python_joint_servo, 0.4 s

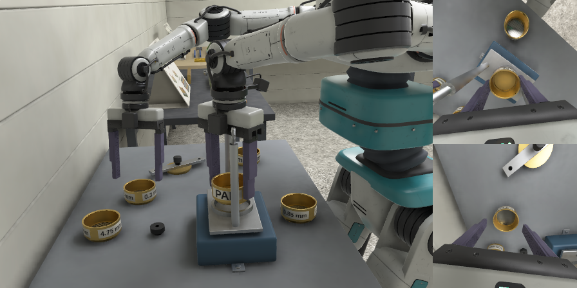R joints 92 18 -113 59 -72 63 -29, 608 -117 68, 8 16 -98, -91 42 0, 102. L joints 98 32 -106 106 94 -77 107, 426 115 117, 0 0 -100, -57 82 0, 79. Torso joints 362. Base. Camera 612 837 473, -20 -92 -34, -97 23 -4
right.servo_j([1.606, 0.314, -1.965, 1.024, -1.251, 1.108, -0.501])
right.gripper.move(0.102)
left.servo_j([1.715, 0.556, -1.844, 1.854, 1.637, -1.350, 1.874])
left.gripper.move(0.079)
torso.move(0.362)
base.move(0.000, 0.000, 0.000)

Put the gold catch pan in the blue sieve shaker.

right.servo_j([1.600, 0.314, -1.966, 1.023, -1.253, 1.102, -0.502])
left.servo_j([1.708, 0.559, -1.847, 1.856, 1.627, -1.343, 1.876])
left.gripper.move(0.069)
